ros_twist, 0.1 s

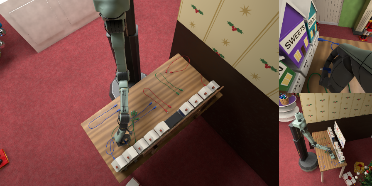R 750 17 25, 32 39 -86, 48 -85 -21, 1, tips 23 41 128, 26 68 131, 8 54 76, -13 51 67. Base. Camera 920 181 1485, -38 -3 -92, 1 100 -4

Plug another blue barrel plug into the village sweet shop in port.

twist: {linear: {x: 0.053, y: 0.041, z: -0.003}, angular: {x: -0.04, y: 0.01, z: 0.04}}
gripper: {position: 0.000}
thumb: {thumb_x: 0.000, thumb_y: 0.000, thumb_z: 0.000}
index: {index_x: 0.000, index_y: 0.000, index_z: 0.000}
middle: {middle_x: 0.000, middle_y: 0.000, middle_z: 0.000}
ring: {ring_x: 0.000, ring_y: 0.000, ring_z: 0.000}
cmd_vel: {linear: {x: 0.000, y: 0.000}, angular: {z: 0.00}}
